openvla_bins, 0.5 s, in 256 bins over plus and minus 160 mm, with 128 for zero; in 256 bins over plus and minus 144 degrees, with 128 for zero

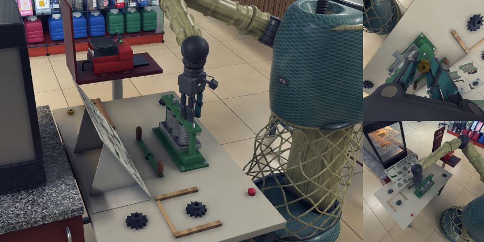R 31 -28 1528, -5 85 53, -62 39 -68, 27. Base. Camera 969, 4 -86 -51

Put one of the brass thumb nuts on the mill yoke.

131 132 128 128 128 128 33 128 128 128
